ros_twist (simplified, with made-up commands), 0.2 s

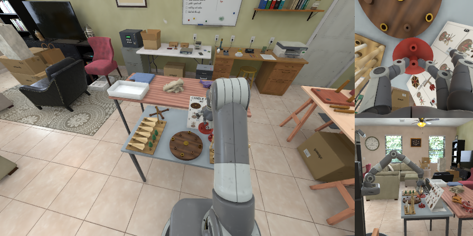R 679 -50 149, 5 0 -100, 96 26 4, 16, tips 0 -21 175, 30 96 176, 0 18 177, -30 101 174. Base. Head 1 44. Camera 22 158 863, 71 1 -70, 2 -100 0

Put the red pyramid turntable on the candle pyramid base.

twist: {linear: {x: -0.075, y: 0.213, z: 0.058}, angular: {x: -0.01, y: 0.00, z: -0.04}}
gripper: {position: 0.001}
thumb: {thumb_x: 0.000, thumb_y: 0.000, thumb_z: 0.000}
index: {index_x: 0.000, index_y: -0.005, index_z: 0.003}
middle: {middle_x: 0.000, middle_y: 0.000, middle_z: 0.000}
ring: {ring_x: 0.000, ring_y: -0.006, ring_z: 0.001}
cmd_vel: {linear: {x: 0.000, y: 0.000}, angular: {z: 0.00}}
head: {pan: 0.00, tilt: 0.00}
